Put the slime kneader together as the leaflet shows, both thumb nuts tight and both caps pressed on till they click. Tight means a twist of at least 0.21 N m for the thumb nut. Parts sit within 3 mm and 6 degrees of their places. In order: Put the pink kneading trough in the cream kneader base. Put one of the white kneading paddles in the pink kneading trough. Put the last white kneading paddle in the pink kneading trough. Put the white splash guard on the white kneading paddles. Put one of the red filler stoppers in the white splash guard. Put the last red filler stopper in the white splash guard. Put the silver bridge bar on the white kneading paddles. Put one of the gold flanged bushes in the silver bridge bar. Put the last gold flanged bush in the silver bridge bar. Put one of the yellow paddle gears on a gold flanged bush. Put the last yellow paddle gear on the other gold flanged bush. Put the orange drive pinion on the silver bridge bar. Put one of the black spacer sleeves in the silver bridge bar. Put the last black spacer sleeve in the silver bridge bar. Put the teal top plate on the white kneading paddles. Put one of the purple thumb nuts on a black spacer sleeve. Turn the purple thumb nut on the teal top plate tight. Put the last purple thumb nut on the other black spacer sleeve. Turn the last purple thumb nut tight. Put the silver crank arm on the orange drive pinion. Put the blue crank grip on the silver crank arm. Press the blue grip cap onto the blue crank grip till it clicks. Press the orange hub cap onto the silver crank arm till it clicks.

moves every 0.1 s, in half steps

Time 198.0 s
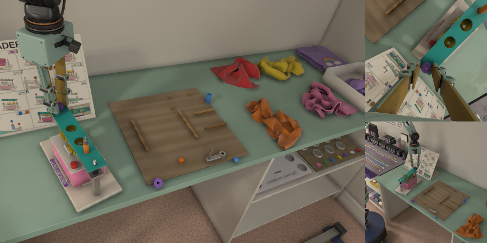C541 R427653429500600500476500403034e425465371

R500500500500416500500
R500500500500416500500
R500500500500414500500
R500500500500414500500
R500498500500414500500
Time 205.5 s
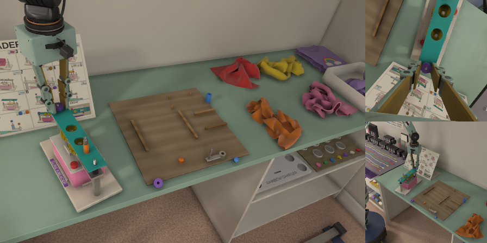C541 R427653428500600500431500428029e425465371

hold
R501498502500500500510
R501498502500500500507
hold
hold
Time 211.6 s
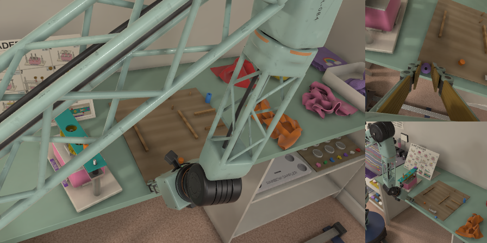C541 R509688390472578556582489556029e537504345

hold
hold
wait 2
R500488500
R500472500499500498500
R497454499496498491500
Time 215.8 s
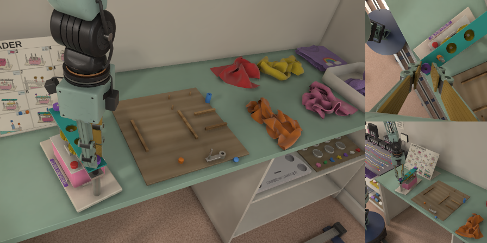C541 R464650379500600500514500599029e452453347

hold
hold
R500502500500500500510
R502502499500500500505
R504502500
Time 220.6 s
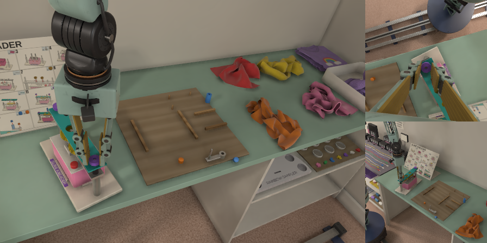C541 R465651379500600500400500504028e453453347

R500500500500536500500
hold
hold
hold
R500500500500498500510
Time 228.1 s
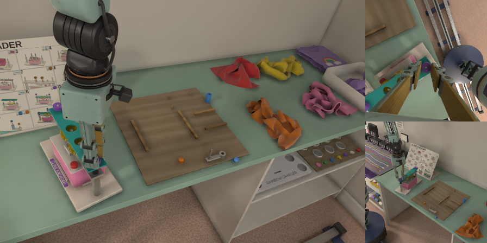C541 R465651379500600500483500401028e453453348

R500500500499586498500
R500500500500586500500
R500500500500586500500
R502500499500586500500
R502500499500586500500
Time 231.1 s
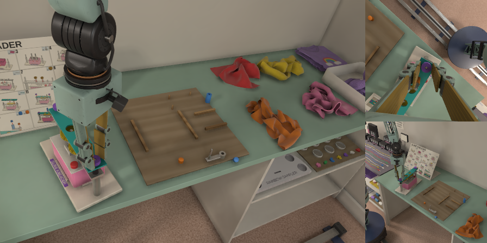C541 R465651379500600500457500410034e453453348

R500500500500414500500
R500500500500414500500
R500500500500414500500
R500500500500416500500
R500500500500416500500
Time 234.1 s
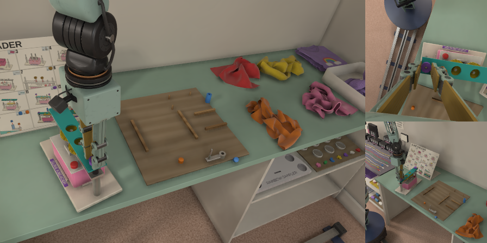C541 R465651379500600500437500578028e453453348

R500500500500518500500
R500500500500550500500
R500500500500576500500
R500500500500584500500
R500500500500586500500
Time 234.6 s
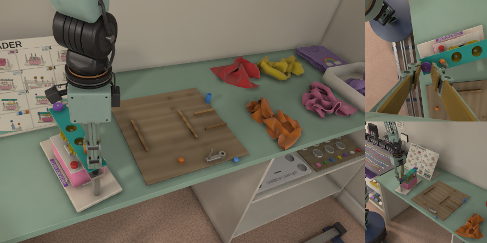C541 R465651379500600500486500599028e453453348

R500500500500584500500
R500500500500584500500
R500500500500586500500
R500500500500586500500
R500500500500586500500
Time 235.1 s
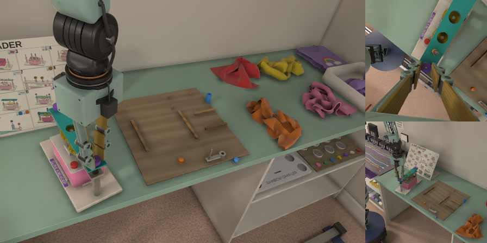C541 R465651378499600500559500581028e453453348

R500500500499586498500
R500500500500584500500
R501500502500586500500
R501500502502586499500
R501500502499586498500
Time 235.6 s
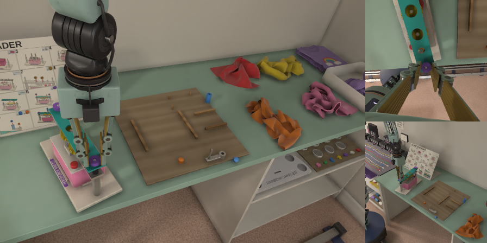C541 R465651378500600500599500517028e453453348

R501500502500586500500
R501500502500586500500
R501500502502586499500
R501500502502584499500
R501500502500586500500
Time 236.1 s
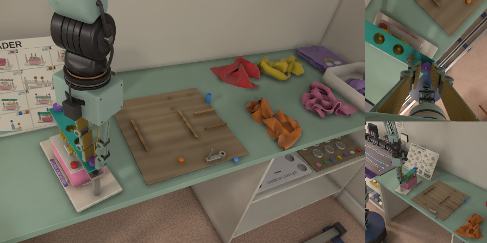C541 R465651378500600500583500444028e453453348

R501500502500586500500
R501500502500586500500
R501500502501586497500
R503500501500584500500
R501500502501584502500
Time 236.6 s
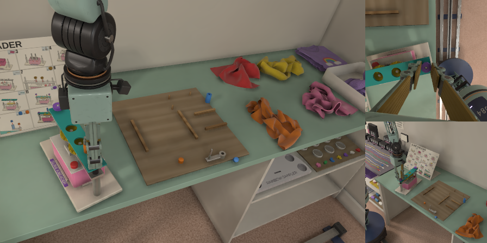C541 R465651379499600500521500402028e453454348

R502500499500586500500
R502500499499586498500
R501500502499586498500
R500500500500586500500
R500500500500586500500
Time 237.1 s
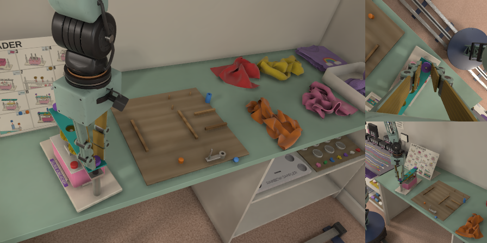C541 R465652379500600499447500415028e453454348

R500500500500586500500
R500500500502586499500
R500500500499586498500
R500500500500586500500
R500500500503588501500
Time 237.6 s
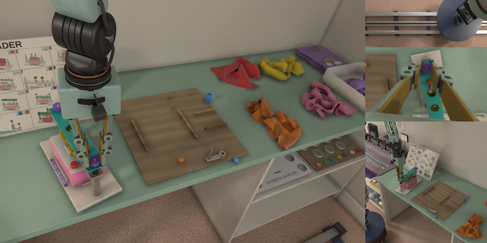C541 R465652379500600500403500477028e453454348

R500500500502586499500
R500500500498560501500
R501500502498528501500
hold
R500500500
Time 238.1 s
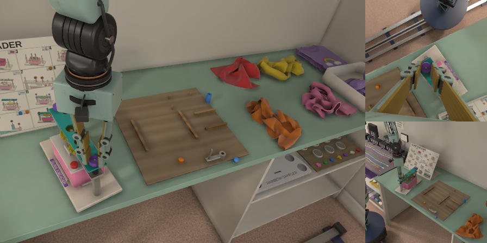C541 R465652379500600500401500513028e453454348

R500500500500498500510
R500500500498498501506
hold
hold
hold
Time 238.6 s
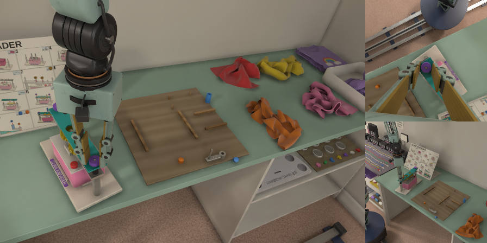C541 R465652379500600500401500512034e453454348

R500500500500476500500
R500500500500442500500
R500500500500420500500
R500500500500414500500
R500500500500414500500
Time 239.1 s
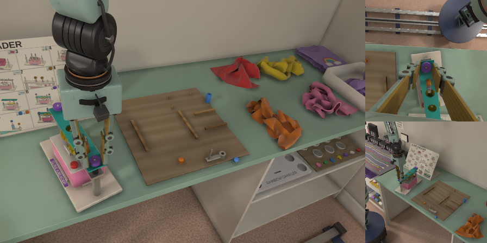C541 R465652379500600500410500456034e453454348

R500500500500414500500
R500500500500414500500
R500500500500414500500
R500500500500416500500
R500500500500414500500
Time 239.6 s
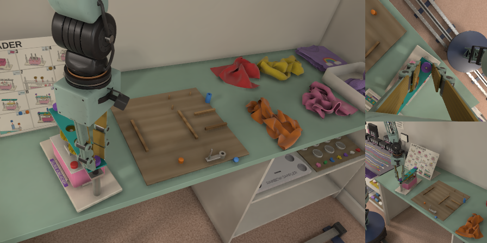C541 R465652379500600500466500406034e453454348

R500500500500414500500
R500500500500414500500
R500500500500416500500
R500500500500416500500
R500500500500414500500
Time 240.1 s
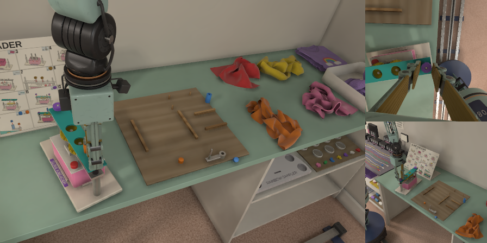C541 R465652379500600500541500409034e453454348

R500500500500414500500
R502500499500416500500
R502500499500416500500
R500500500500414500500
R498500501500414500500
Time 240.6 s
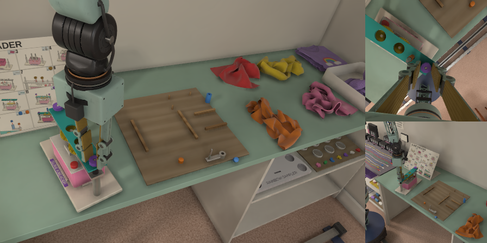C541 R465652379500600500593500463034e453454348

R500500500500414500500
R500500500500416500500
R500500500500414500500
R500500500500414500500
R500500500500414500500
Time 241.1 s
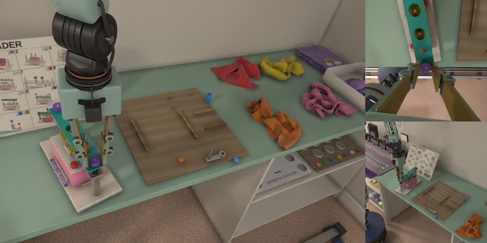C541 R465652379500600500592500538034e453454348

R500500500500416500500
R500500500500416500500
R500500500500416500500
R500500500500414500500
R500500500500414500500
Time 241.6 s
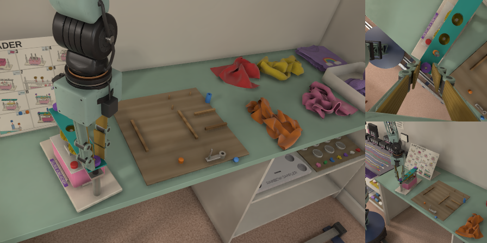C541 R465652379500600500540500592034e453454348

R500500500500414500500
R500500500500416500500
R500500500502414499500
R500500500502414499500
R500500500500416500500
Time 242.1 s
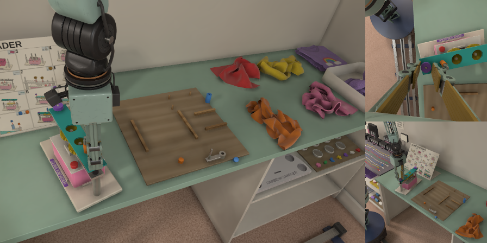C541 R465652379500600500464500593034e453454348

R500500500500422500466
R502500499500448500500
hold
hold
R500500500500508500500
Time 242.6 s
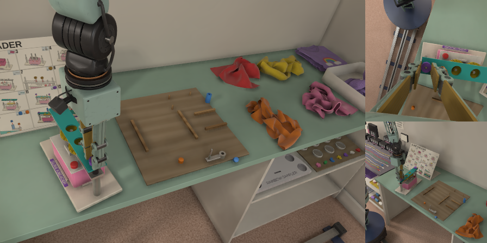C541 R465652379500600500438500578028e453454348

R500500500500536500500
R500500500500566500500
R500500500500582500500
R500500500500586500500
R500500500500586500500
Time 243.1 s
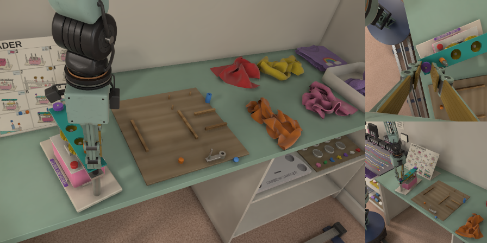C541 R465652379500600500495500600028e453454348

R500500500500586500500
R500500500500586500500
R500500500500586500500
R500500500500584500500
R501500502500586500500
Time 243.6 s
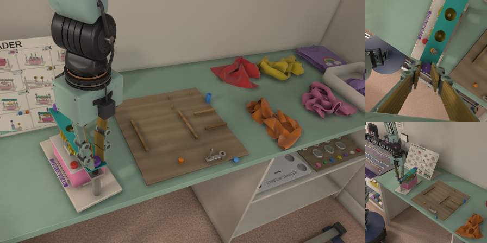C541 R465652378500600500566500575028e453454348

R501500502500586500500
R501500502500586500500
R501500502500584500500
R501500502500586500500
R501500502500586500500
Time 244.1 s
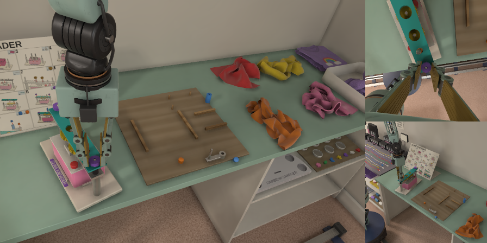C541 R465652378500600499600500508028e453454348

R501500502502586499500
R501500502502584499500
R501500502502586499500
R501500502500586500500
R501500502500586500500
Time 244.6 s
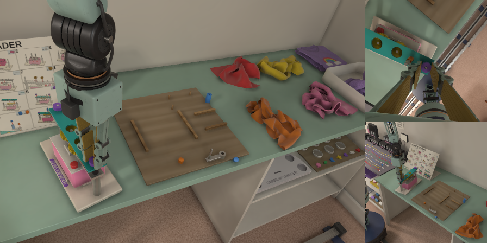C541 R465652378500600500577500436028e453454348

R501500502500584500500
R503500501500586500500
R503500501500586500500
R503500501500586500500
R503500501500586500500
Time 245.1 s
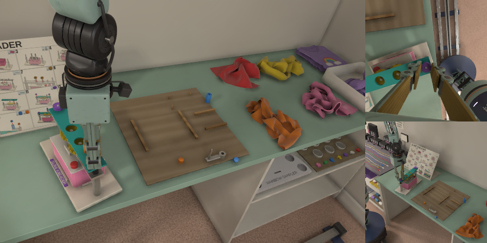C541 R464652379500600500511500401028e453454348

R503500501499584498500
R503500501499584498500
R500500500499586498500
R500500500502586499500
R500500500502586499500
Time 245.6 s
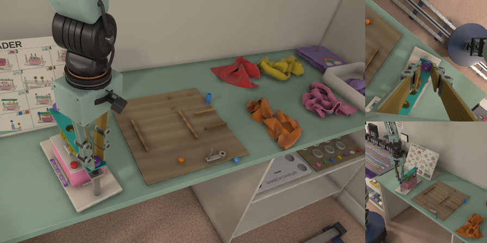C541 R465652379500600500439500421027e453454348

R502500499500586500500
R502500499500586500500
R500500500500586500500
R500500500500586500500
R500500500498586501500
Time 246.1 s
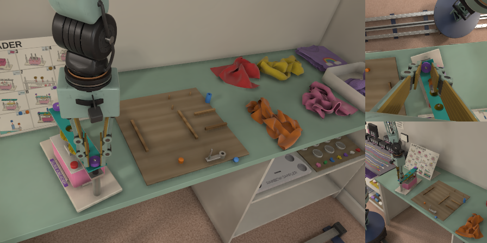C541 R465652379500600500401500486027e453454348

R500500500500572500500
R500500500502540499500
hold
R500500500500502500500
hold
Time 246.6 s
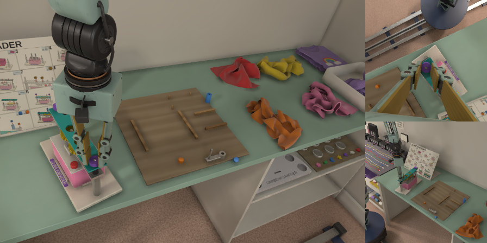C541 R465652379500600500401500512027e453454348

hold
R500500500500500500510
R500500500500500500507
hold
hold
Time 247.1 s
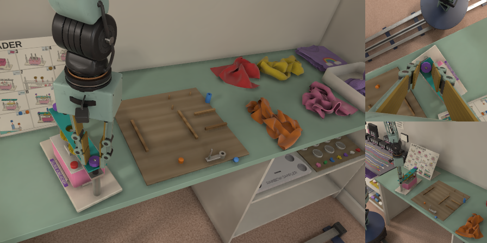C541 R465652379500600500401500512034e453454348

R500500500500486500500
R500500500500456500500
R500500500500428500500
R500500500500416500500
R500500500500414500500
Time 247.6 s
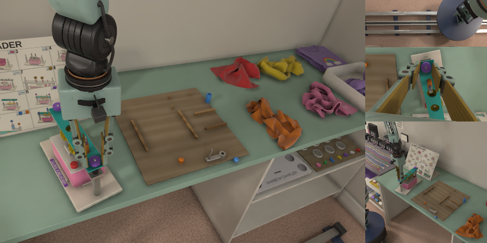C541 R465652379500600500407500462034e453454348

R500500500500414500500
R500500500500414500500
R500500500500414500500
R500500500500414500500
R500500500500414500500
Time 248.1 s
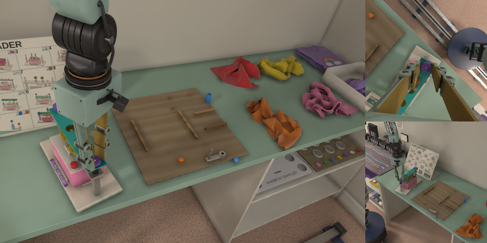C541 R465652379500600500460500408034e453454348

R500500500500414500500
R500500500500414500500
R500500500500416500500
R500500500500416500500
R500500500500414500500
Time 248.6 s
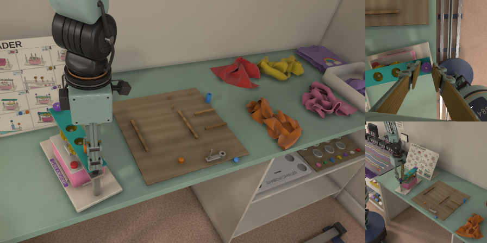C541 R465652379500600500535500406034e453454348

R502500499500414500500
R502500499500416500500
R500500500500416500500
R498500501500414500500
R500500500500414500500
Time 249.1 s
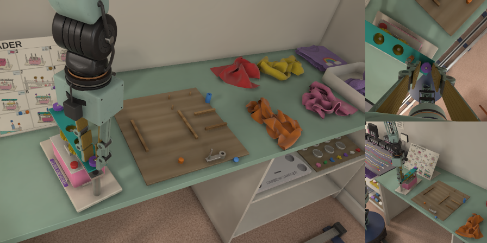C541 R465652379500600500591500458034e453454348

R500500500500414500500
R500500500500416500500
R500500500500414500500
R500500500500414500500
R500500500500414500500
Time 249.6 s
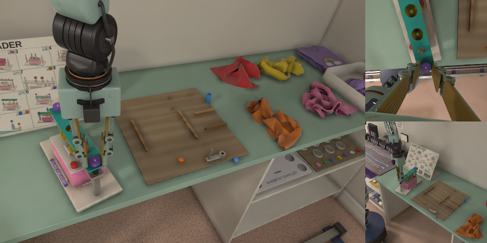C541 R465652379500600500595500532034e453454348

R500500500500416500500
R500500500500414500500
R500500500502414499500
R500500500502414499500
R502498499500416500500
